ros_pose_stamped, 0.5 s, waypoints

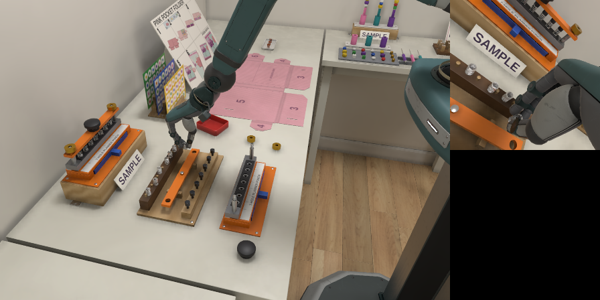R 647 -155 887, -4 1 -100, 96 -28 -4, 5, tips 15 31 125, 23 50 125, 7 51 126. Base. Camera 469 657 1486, 6 -79 -60, -100 -8 0
pose: {position: {x: 0.6475, y: -0.1554, z: 0.8865}, orientation: {x: -0.799, y: -0.601, z: 0.012, w: 0.014}}
gripper: {position: 0.0047}
thumb: {thumb_x: 0.0154, thumb_y: 0.0307, thumb_z: 0.1245}
index: {index_x: 0.0234, index_y: 0.0502, index_z: 0.1249}
middle: {middle_x: 0.0070, middle_y: 0.0508, middle_z: 0.1259}
base: {forward: 0.0000, left: 0.0000, turn_left: 0.000}

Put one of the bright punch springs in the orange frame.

pose: {position: {x: 0.5875, y: -0.0522, z: 0.8863}, orientation: {x: -0.751, y: -0.658, z: 0.038, w: 0.042}}
gripper: {position: 0.0000}
thumb: {thumb_x: 0.0154, thumb_y: 0.0391, thumb_z: 0.1223}
index: {index_x: 0.0230, index_y: 0.0478, index_z: 0.1240}
middle: {middle_x: 0.0063, middle_y: 0.0463, middle_z: 0.1236}
